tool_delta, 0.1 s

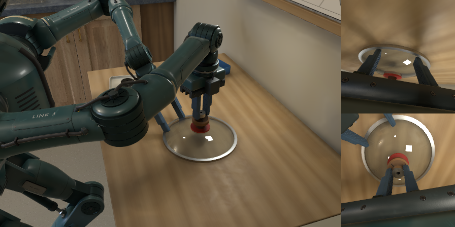R 79 464 683, 0 100 0, 81 0 59, 24. L 4 527 731, 46 83 -31, 56 0 83, 70. Base. Camera 551, 0 56 83, 100 1 0

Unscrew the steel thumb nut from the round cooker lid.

R500500501499500442490 L503502505499501500499 B500500500
